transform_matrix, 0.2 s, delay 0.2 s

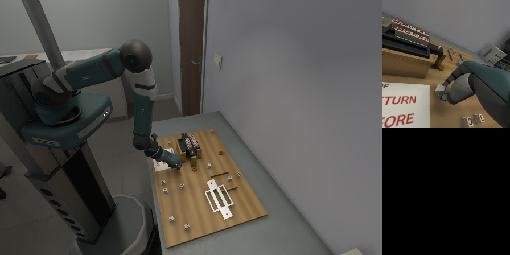R 457 108 47, 4 20 -98, 100 -4 4, 5, tips 16 32 124, 15 62 125, 6 43 71. Base. Camera 667 -475 773, -17 77 -61, 98 22 1
matrix: 0.036 0.998 0.044 0.457 0.979 -0.044 0.199 0.108 0.201 0.036 -0.979 0.047; gripper: 0.005; thumb: 0.016 0.032 0.124; index: 0.015 0.062 0.125; middle: 0.006 0.043 0.071
base: 0.000 0.000 0.000

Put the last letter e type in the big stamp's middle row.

matrix: -0.355 0.930 0.093 0.456 0.929 0.363 -0.080 0.107 -0.108 0.058 -0.992 0.048; gripper: 0.004; thumb: 0.016 0.034 0.124; index: 0.016 0.061 0.125; middle: 0.006 0.043 0.072
